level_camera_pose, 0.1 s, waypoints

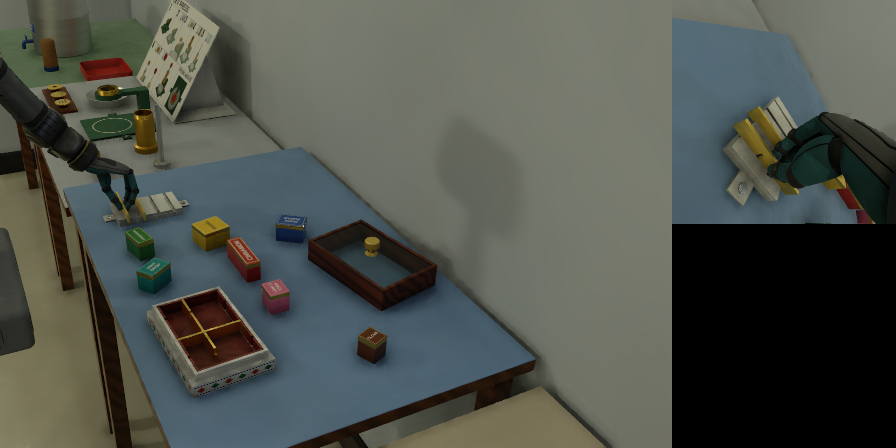R -411 738 1336, 16 98 -15, 88 -7 46, 0, tips 13 33 104, 20 45 105, 6 45 106. Base. Camera 771, 2 50 87, 100 -3 0
R397685584516598485588493546000t500500500i500500500m500500500 B500500500

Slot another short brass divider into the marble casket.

R397680584516598485589493546000t501512495i499495498m499492496 B500501500
